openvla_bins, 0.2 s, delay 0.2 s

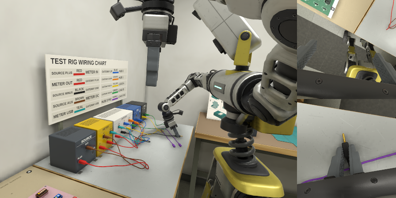R 187 232 1114, 44 87 21, 7 20 -98, 11. L 10 -48 392, -6 98 20, 7 -20 98, 110. Base. Camera 453, 6 -98 -20

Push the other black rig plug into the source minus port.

130 103 123 128 128 128 0 128 128 128 128 128 128 255 128 128 128
